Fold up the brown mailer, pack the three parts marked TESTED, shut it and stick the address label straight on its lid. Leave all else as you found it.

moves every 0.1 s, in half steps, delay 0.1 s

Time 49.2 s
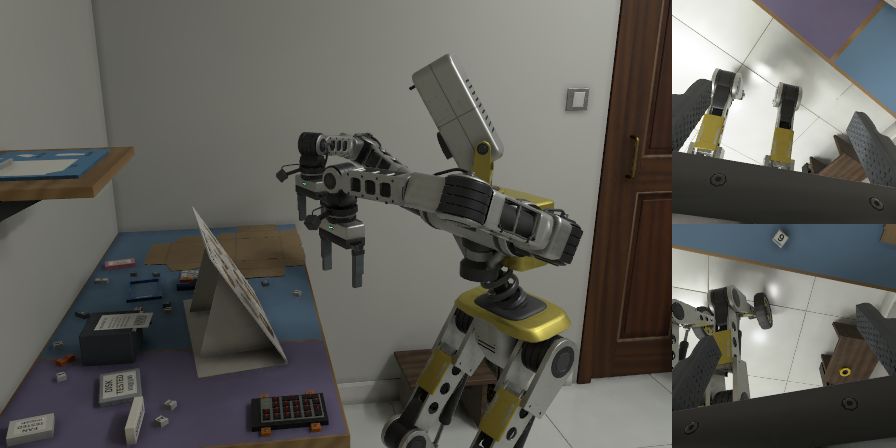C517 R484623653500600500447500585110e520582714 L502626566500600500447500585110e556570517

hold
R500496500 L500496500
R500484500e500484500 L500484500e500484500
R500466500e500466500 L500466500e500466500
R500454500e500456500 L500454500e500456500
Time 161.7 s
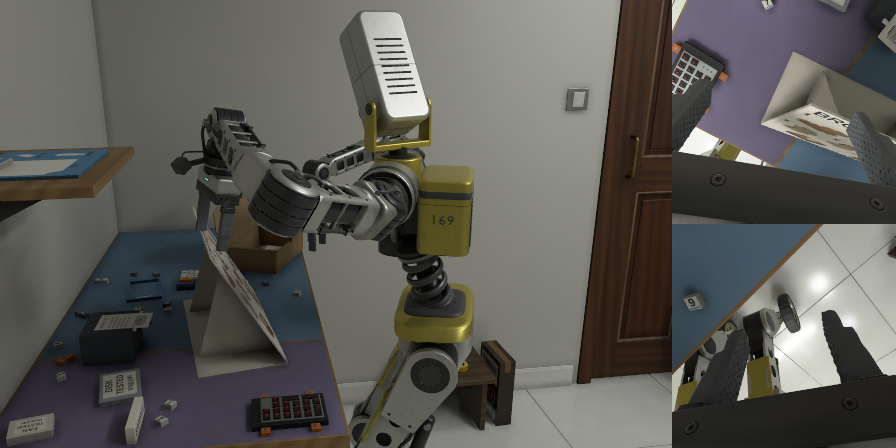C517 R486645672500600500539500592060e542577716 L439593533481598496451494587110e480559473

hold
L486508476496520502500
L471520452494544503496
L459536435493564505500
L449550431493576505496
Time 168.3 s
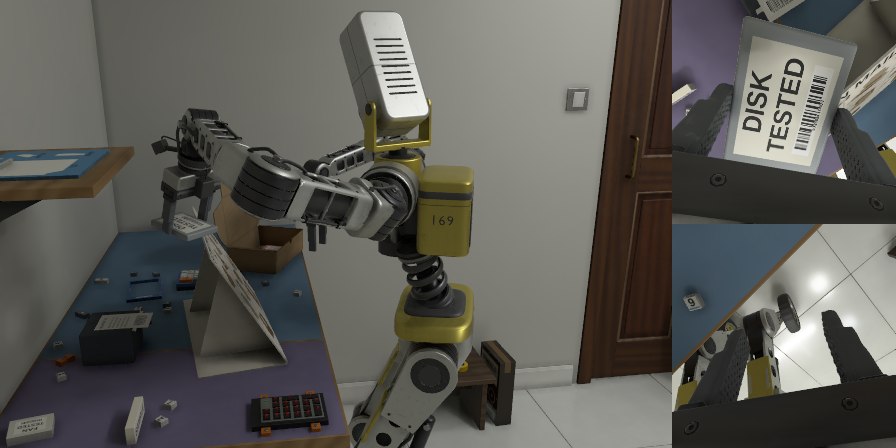C517 R487645672500600500539500592060e543577716 L422592553474594520560500580080e472555480

R501500501 L500498503 B498500468
B498500460
B499500452
B498500445
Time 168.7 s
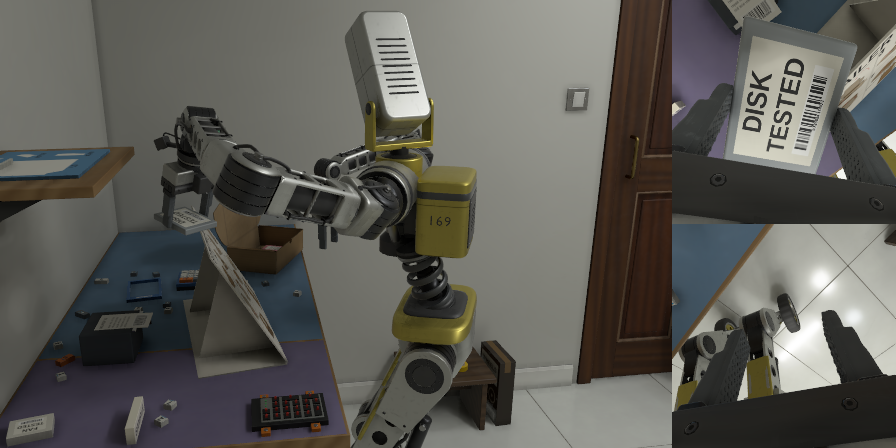C517 R496645677500600500547500588060e556577715 L421591564476594522568500574080e463555488

B498500439
R503500500 L501498501 B497500433
B497500428
B497500425
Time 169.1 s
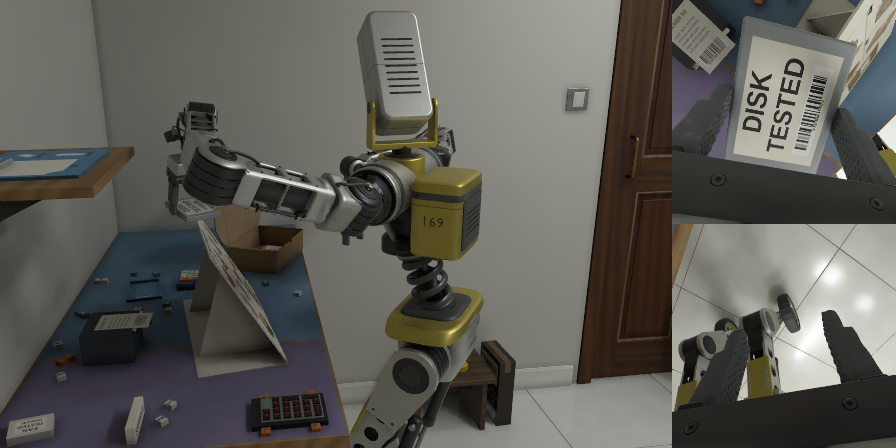C517 R518645685500600500565500576060e589578708 L420591591481594527582500557080e443555510

B498501423
L500500500 B497501421
R500500500 B497500421
B497500421
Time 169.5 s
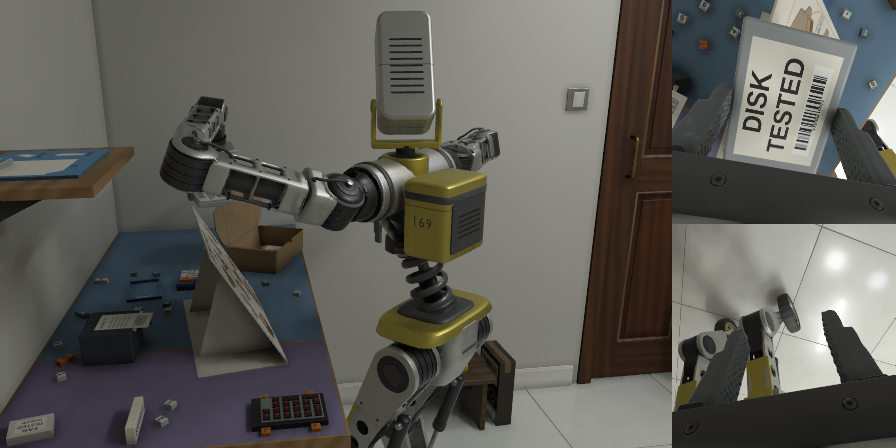C517 R544645687500600500581500558060e618578693 L426592620488595530593500536080e429555536

B497500423
B497500427
B498500431
B498500435
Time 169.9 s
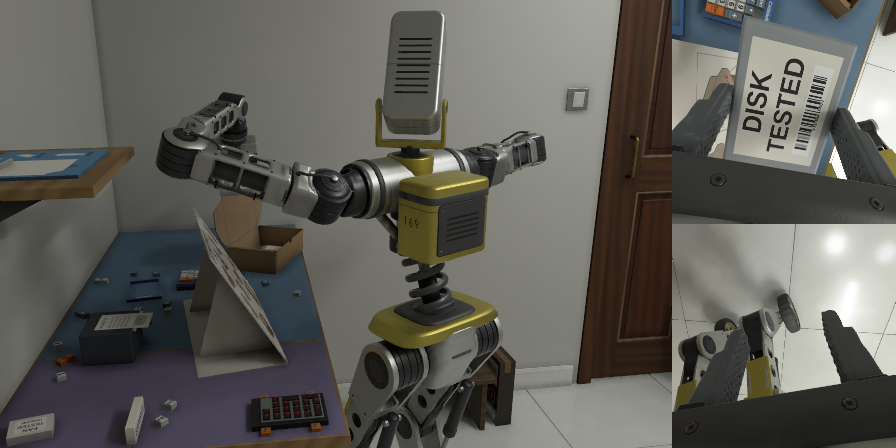C517 R566645685500600500592500540060e637578678 L437592643495595532599500516080e423555556

B498500441
B498500449
B498500456
R499500501 L499500499 B499500464
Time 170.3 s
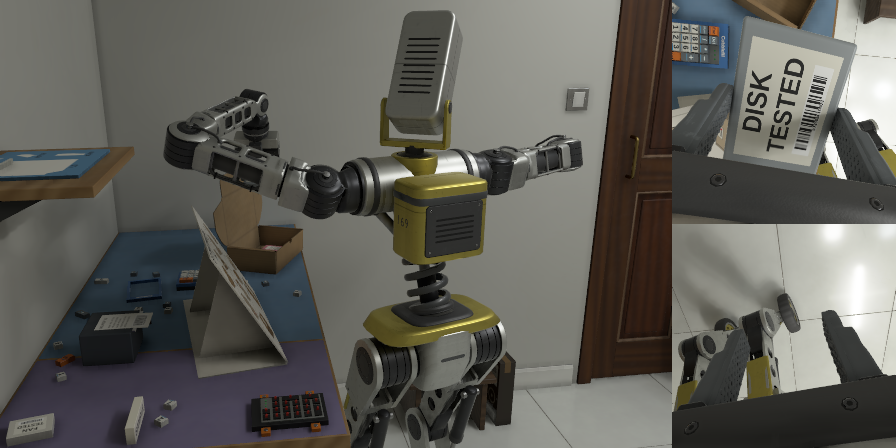C517 R587645678500600500598500521060e656578655 L452591662501595533600500496080e421555583

B499500472
L499500499 B499500482
R499500499 B500500491
R497500500
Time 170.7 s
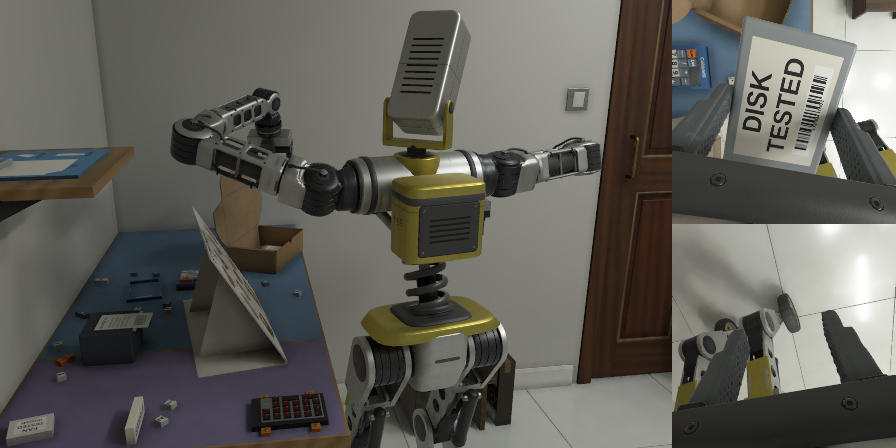C517 R594645674500600500599500513060e660577648 L458592669504594533599500489080e421555590

L497500500
hold
hold
hold
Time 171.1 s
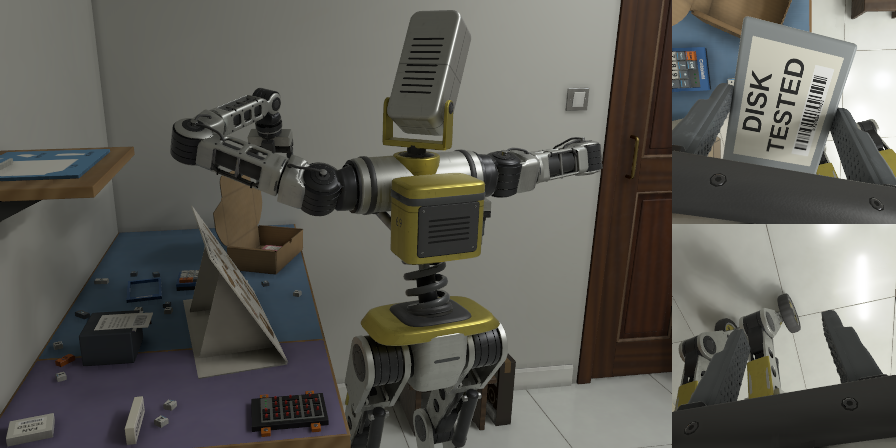C517 R594645674500600500599500513060e660577649 L458592669504594533599500488080e421555590

L497502506
L484514526497504500500
L466528551494510500500
L453542577493514502500
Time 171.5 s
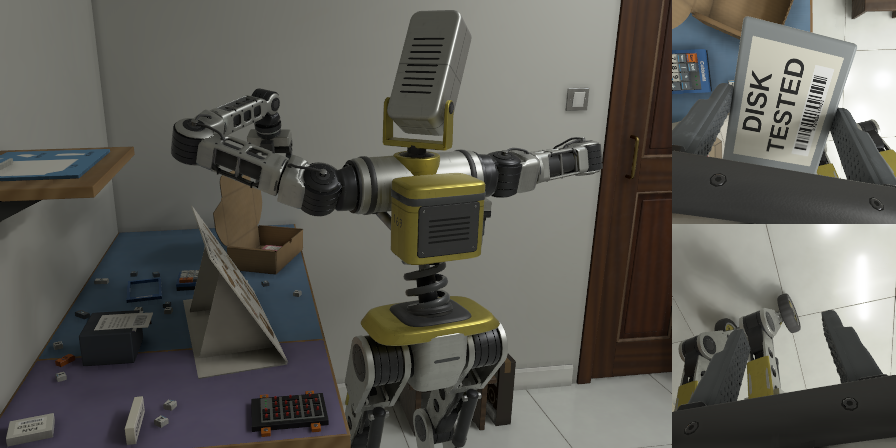C517 R594645674500600500599500513060e660577649 L456593671504595532599500487080e421555591

L448556591492516503500
L458574589492514503500e526516578
L470590582493512502500e528524578
L487602570496508502500e527534568
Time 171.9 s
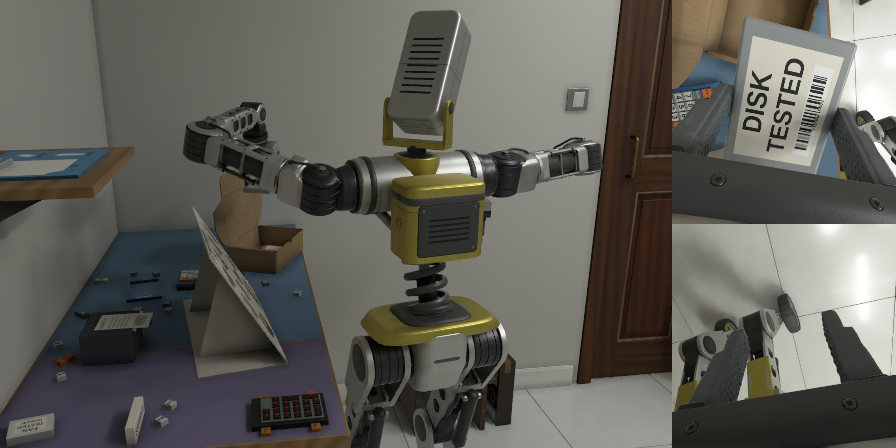C517 R594645674500600500599500513060e660578649 L446605689506597524597500476080e425558606

L501610558499504501500e525542561
L506612552499504501500e528546556
L509608549
L510592542499502501500
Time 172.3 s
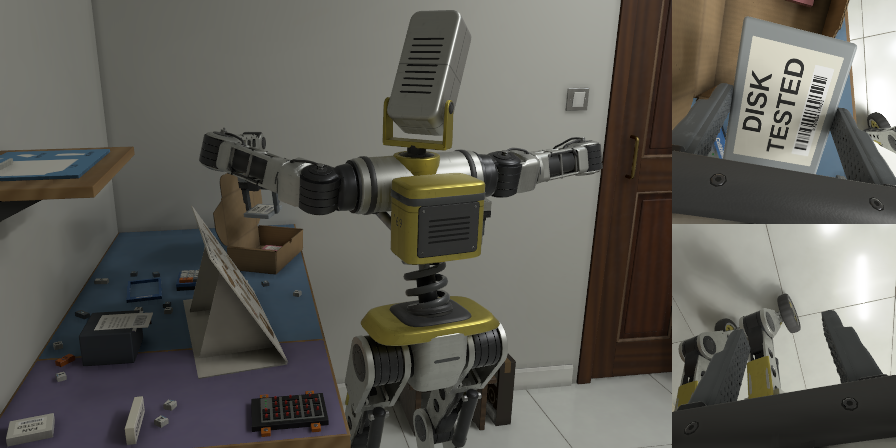C517 R594645674500600500599500513060e660577649 L445629703507598521596499472080e431567621

L508568529
L505536515
hold
hold
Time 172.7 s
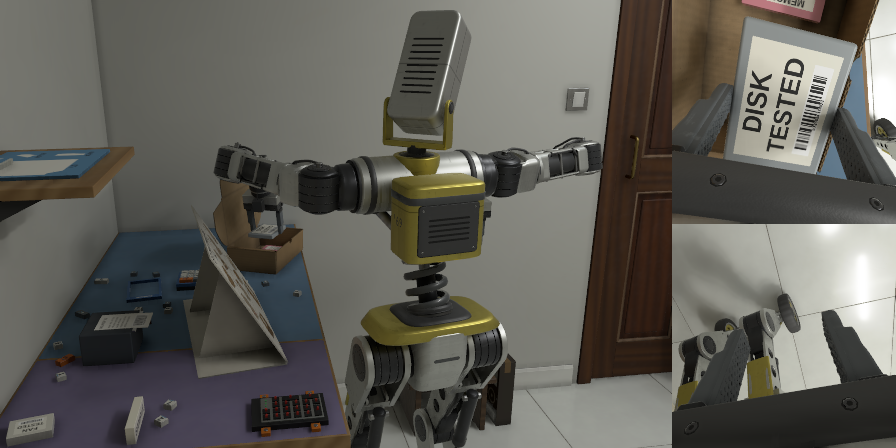C517 R594645674500600500599500513060e660577649 L446645710506598520596500471080e437576629

hold
L490522505
L482544511500502500500
L483558509
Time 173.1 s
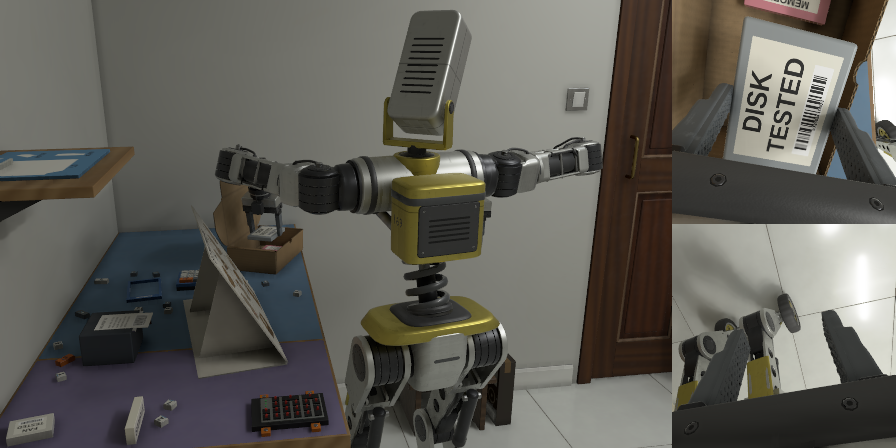C517 R594645674500600500599500513060e660577649 L445648710506598520596500471080e437577629

L489560506
L494562503
L497558500e513528509
L500544500
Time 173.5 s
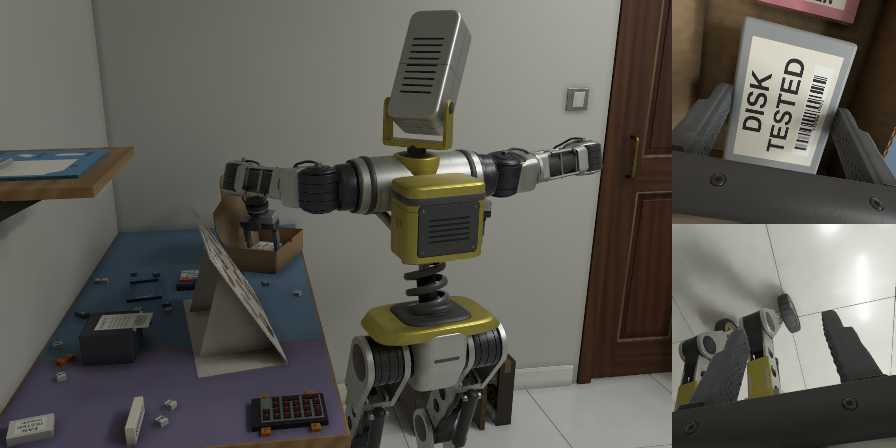C517 R594645674500600500599500513060e660577649 L443663712506598520595500470080e441587632

L501528499
L501522499
L500520500500500500510
L500514500500500500508
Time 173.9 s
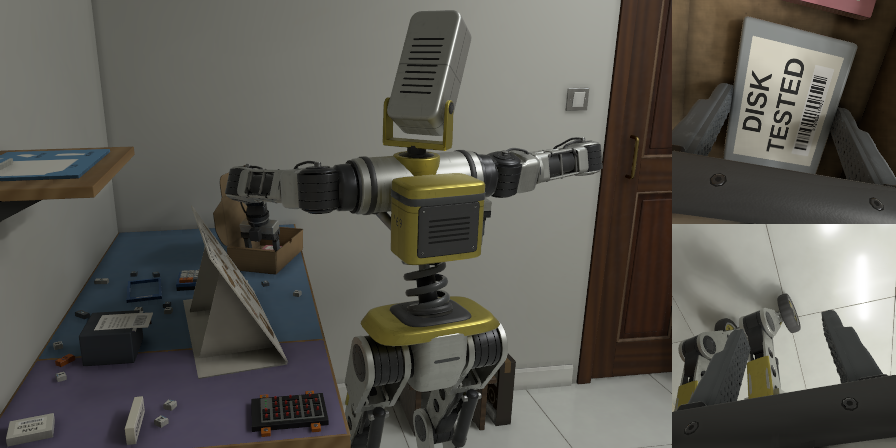C517 R594645674500600500599500513060e660578649 L443668712506598520595500470080e442589633

hold
hold
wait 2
L500494500
L500468500
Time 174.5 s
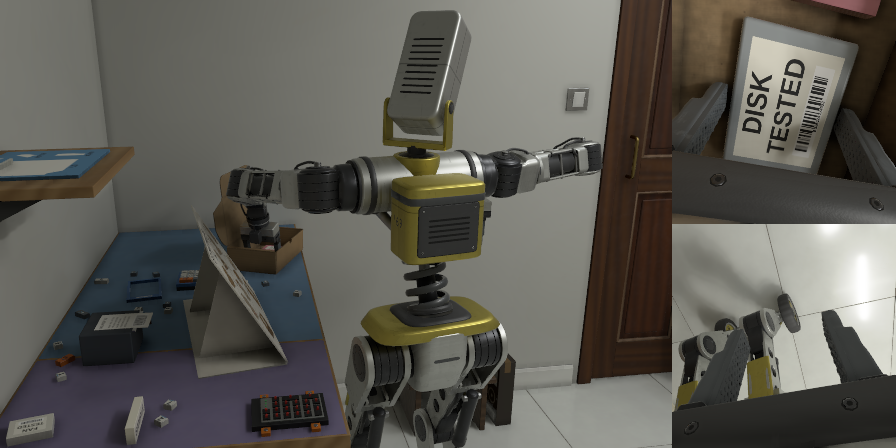C517 R594645674500600500599500513060e660578649 L443669712506598520595500470088e443591633

L500438500
L500414500
L499402499e481442488
L500396489500498500500e478436480
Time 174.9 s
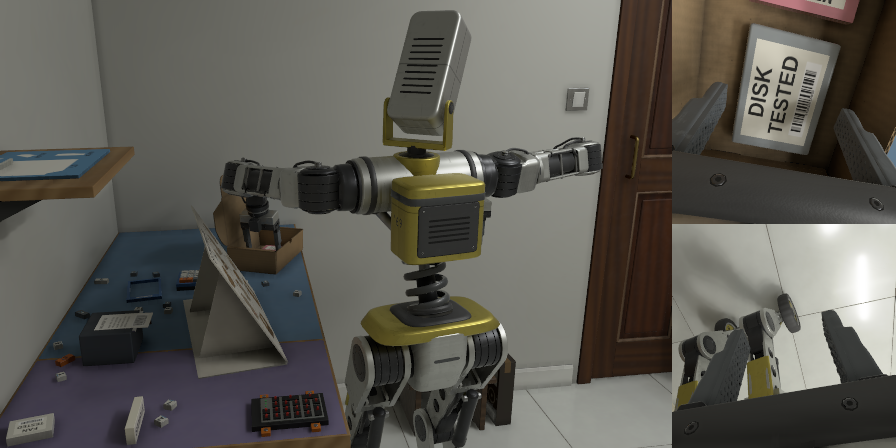C517 R594645674500600500599500513060e660577649 L443654712506598520595500470088e438580630

L500392473500496500496e469436463
L498388458501494499500e461440448
L498388449501492499497e464440442
L501388443501490499500e468444438
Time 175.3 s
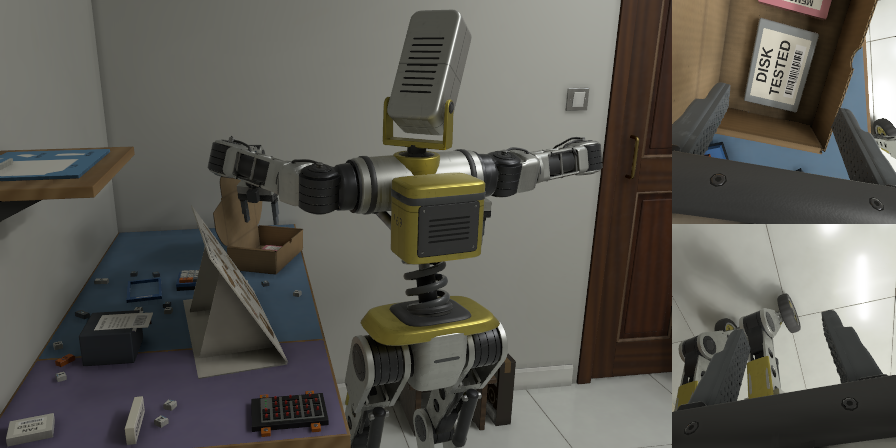C517 R594645674500600500599500513060e660577649 L443630705506597522596500474082e431566620

L503390438501486499500e472450436
L513400427499482499500e476456434
L524414416496476499497e481460436
L538430407494468500500
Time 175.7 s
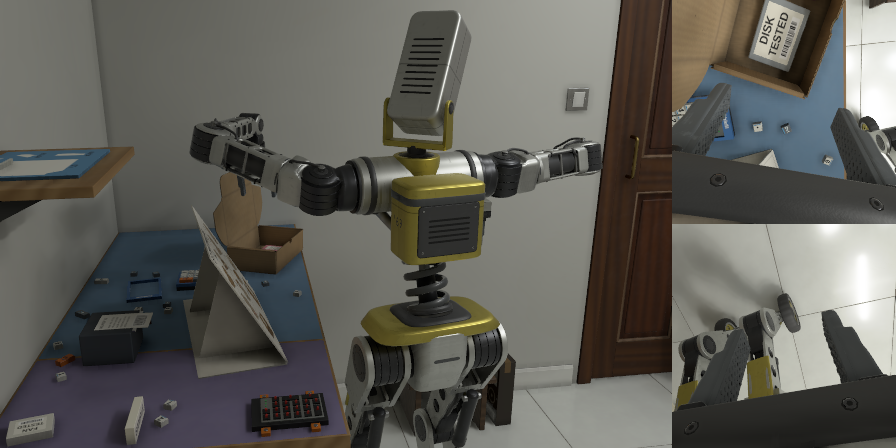C517 R594645674500600500599500513060e660577649 L445607690503597523599500485079e425556605

L543446404492464500500
L538462418492470500500
L529474439493478499500
L517488467496486499500
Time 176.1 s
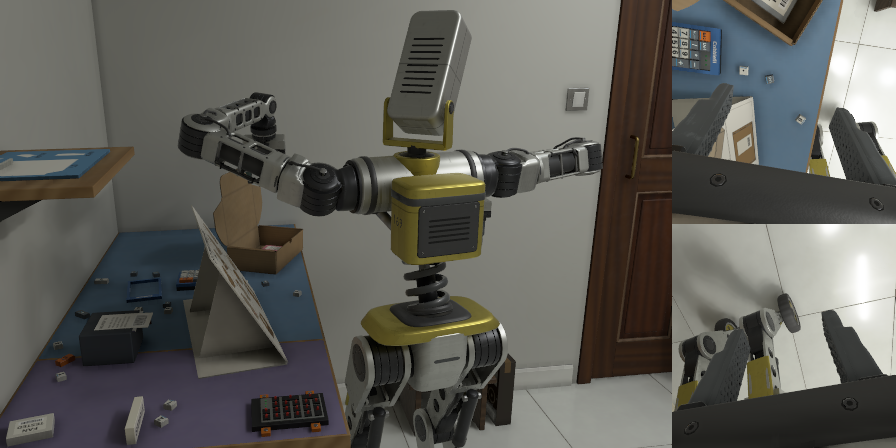C517 R594645674500600500599500513060e660577649 L452596672498598520600500507079e423553597

hold
hold
hold
hold
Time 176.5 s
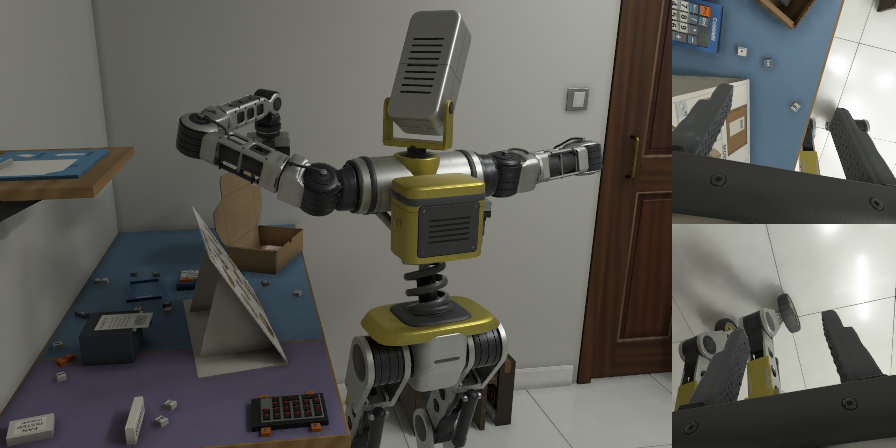C517 R594645674500600500599500513060e660577649 L454595668497598518599500513079e423552595

hold
B500500502
B501500509
B501500519
B502500528
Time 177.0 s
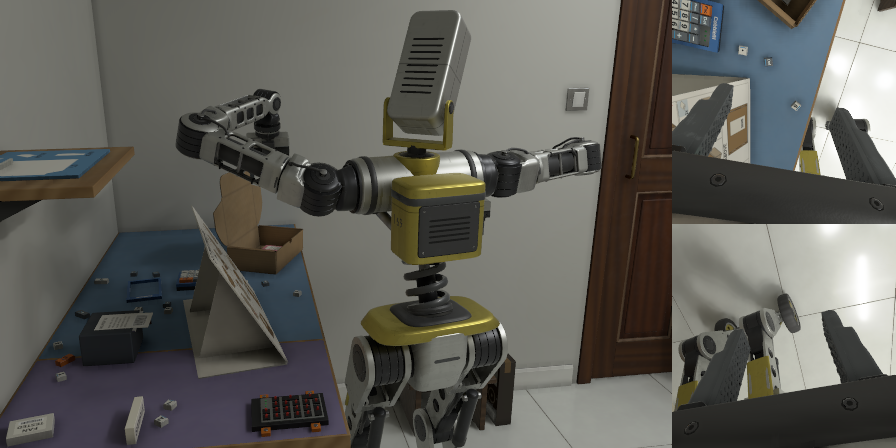C517 R593645675500600500599500514060e659577650 L453595667497598518599500514079e423552594

L499500499 B503500537
R499500501 B503500546
B503500554
B504500560
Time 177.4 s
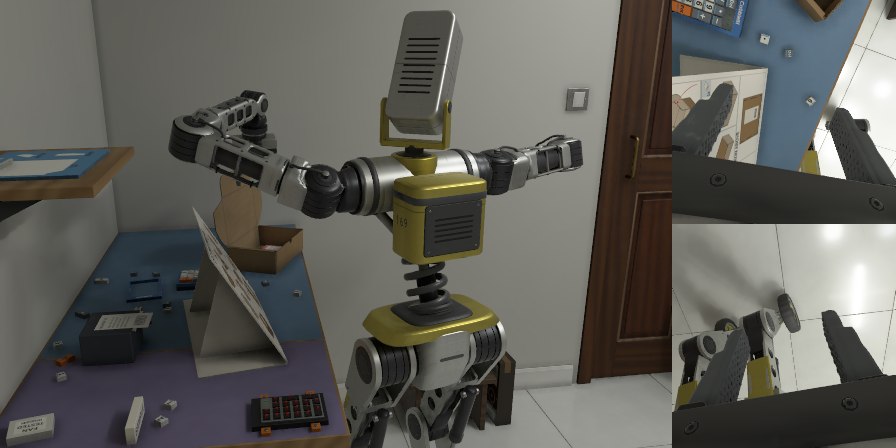C517 R582645681500600500597500525060e650577663 L444595657495598517597500525079e422552581

R499500499 L499500499 B505500566
B505501571
B505501575
B505500577
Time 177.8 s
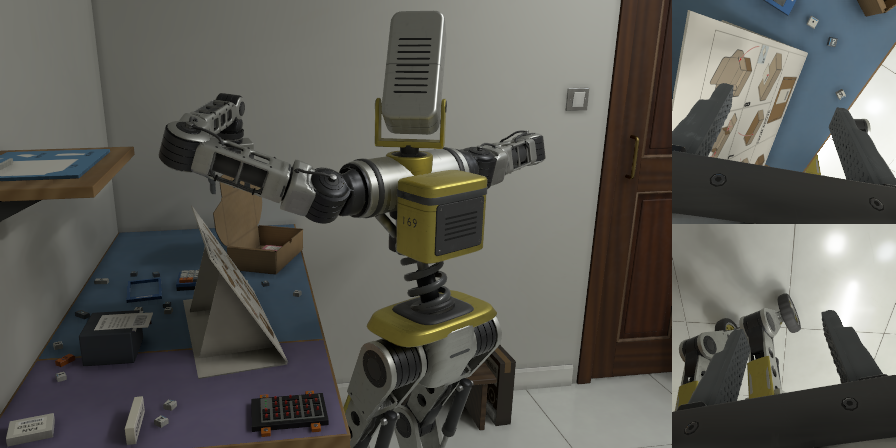C517 R560645687500600500590500544060e631577684 L430595637492598516590500544079e424553557

B505500579
B505501579
B505501578
B505500576
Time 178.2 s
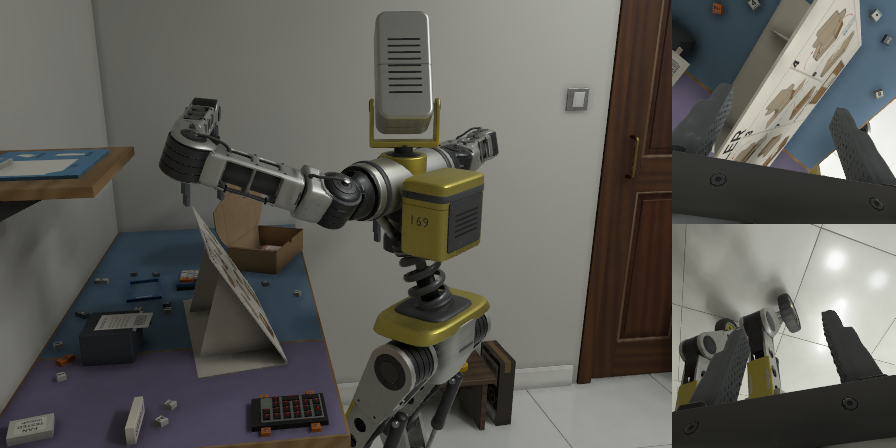C517 R533645689500600500576500564060e603577703 L419595609489598514577500564079e432553530

B505500572
B505500568
B504500562
B504500556
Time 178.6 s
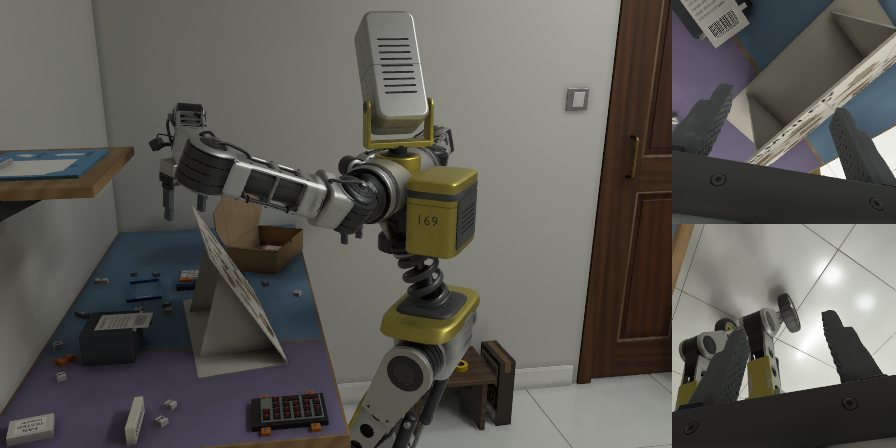C517 R505645685500600500558500581060e566577716 L415595578486598510558500581079e449553504

B503500548
B503500540
B502500531
R501500501 L500500503 B501500522
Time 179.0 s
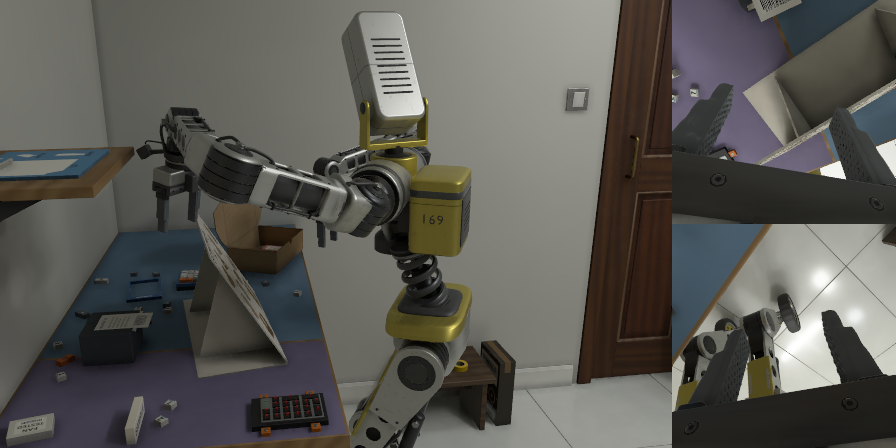C517 R491645679500600500546500589060e548577719 L416595561484598508546500589079e459553493

B501500513
R501500501
hold
hold
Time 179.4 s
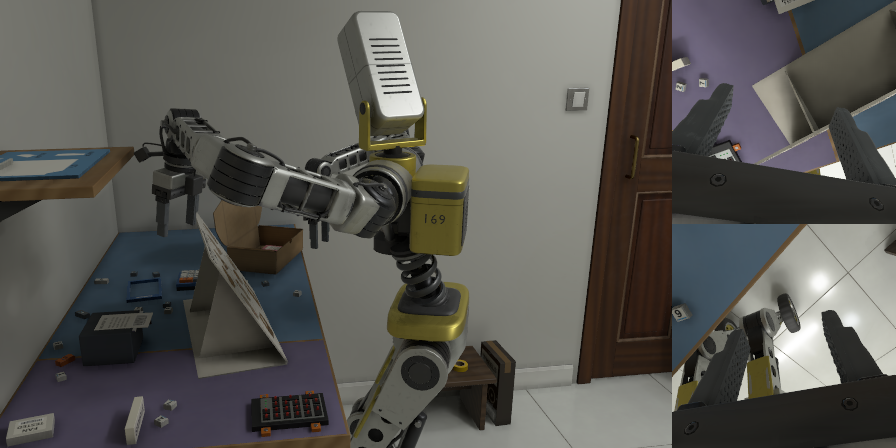C517 R488645678500600500543500590060e545577719 L417595557484598508543500590079e461552491

hold
hold
L506504467500488497500
L513508430498476496500
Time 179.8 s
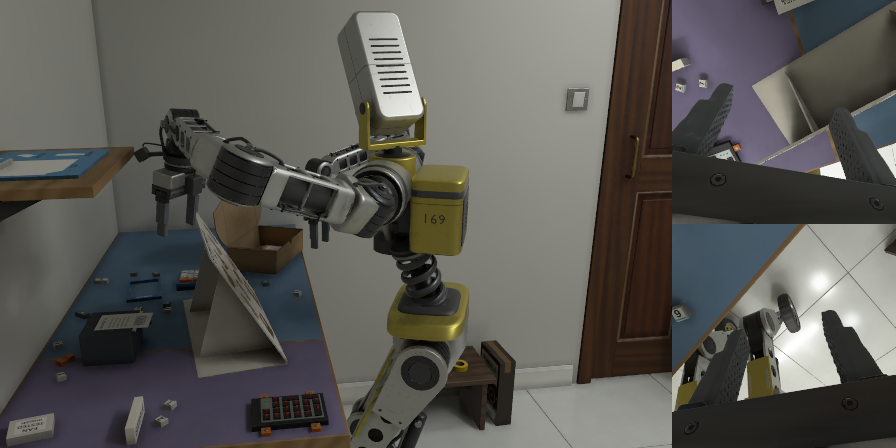C517 R488645678500600500543500590060e546577719 L417595557484598507542500591079e462553490

L520514399498464496500
L524520380498458493500
L519530376498454493500
L513548386498454496500
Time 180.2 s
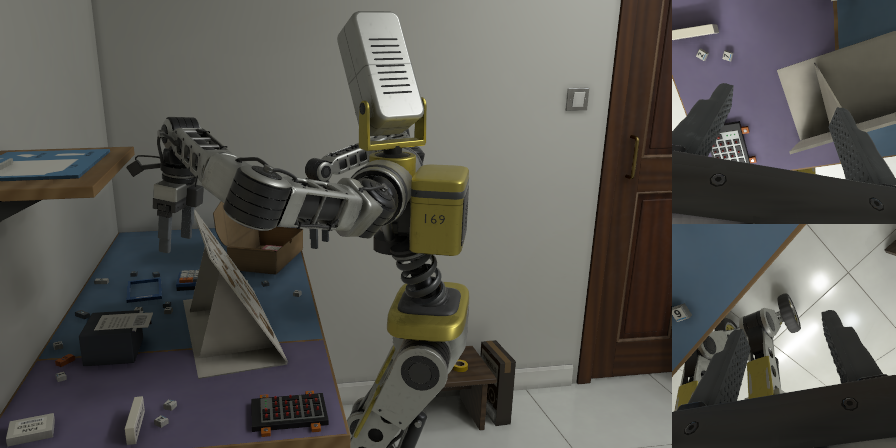C517 R488645678500600500543500590060e546577719 L421598537486599503519499598079e471561479

L497582415499462499500
L480608446497470500500
L468620467497474503500
L457620476499476507500e494512503
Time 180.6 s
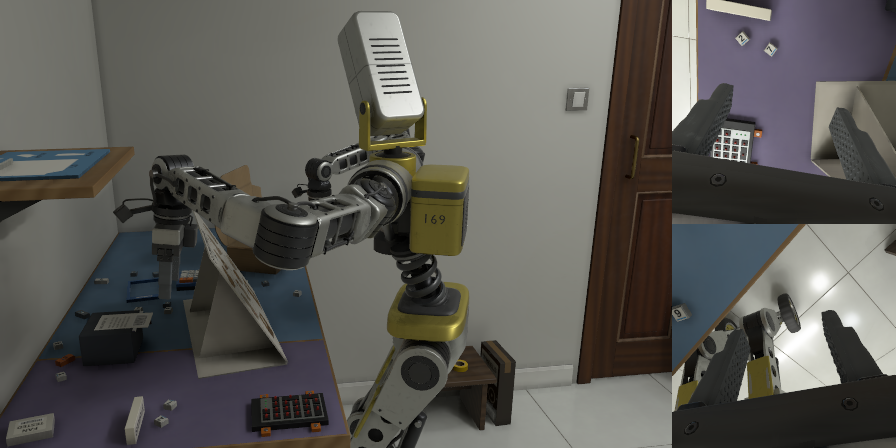C517 R488645678500600500543500590060e546577719 L420615518488599499490500599079e480572471

L431604474496480519500e485498508
L404582471491482533500e468502517
L386562470489484541500e460506523
L379544472488488546500
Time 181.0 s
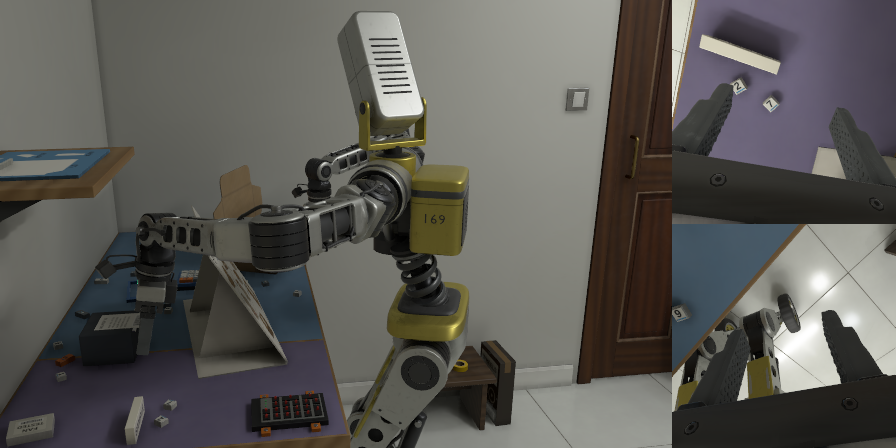C517 R488645678500600500543500590060e546577719 L406638512476597492473501596079e476574473

L394528478489492539500
L422518484491494530500
L456508492
L484500499499500507500
